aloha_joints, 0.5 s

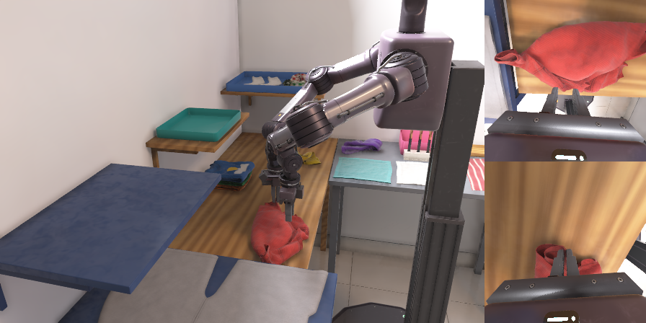R joints 69 12 -112 64 -57 -8 35, 481 -63 844, 0 0 -100, -94 -33 -1, 5. L joints 71 44 -107 105 -60 -19 -34, 382 160 911, 0 -7 -100, 0 -100 7, 28. Torso joints 898. Base. Camera 161 1365 1624, 28 -88 -39, -96 -29 -3
[1.242, 0.769, -1.874, 1.828, -1.045, -0.325, -0.585, 0.25, 1.196, 0.207, -1.950, 1.122, -0.998, -0.147, 0.607, 0.05, 0.898, 0.000, 0.000, 0.000]

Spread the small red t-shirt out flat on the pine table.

[1.242, 0.769, -1.874, 1.828, -1.045, -0.325, -0.585, 0.25, 1.204, 0.348, -1.915, 1.178, -1.003, -0.150, 0.649, 0.06, 0.898, 0.000, 0.000, 0.000]
